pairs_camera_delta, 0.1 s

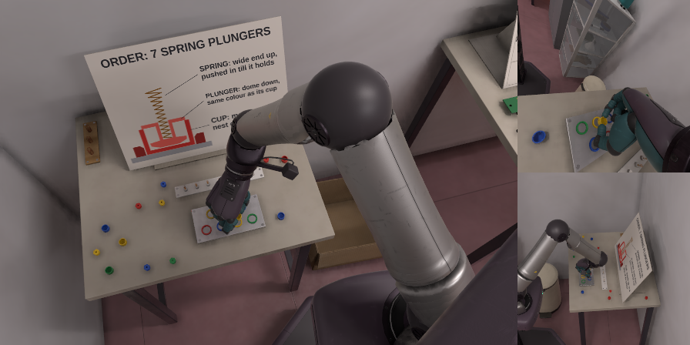R -52 106 925, 2 46 89, -49 78 -40, 7, tips 17 28 106, 19 55 108, 6 44 70, -9 41 63, -21 39 57. Base. Camera 898, -2 -47 -88

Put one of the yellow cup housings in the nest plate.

position x=-1 y=+4 z=+5 grip=-1 thumb thumb_x=+0 thumb_y=+0 thumb_z=+0 index index_x=+0 index_y=-1 index_z=-1 middle middle_x=+0 middle_y=+0 middle_z=+0 ring ring_x=+0 ring_y=+0 ring_z=+0 little little_x=+0 little_y=+0 little_z=+0 | base forward=+0 left=+0 turn_left=+0.0
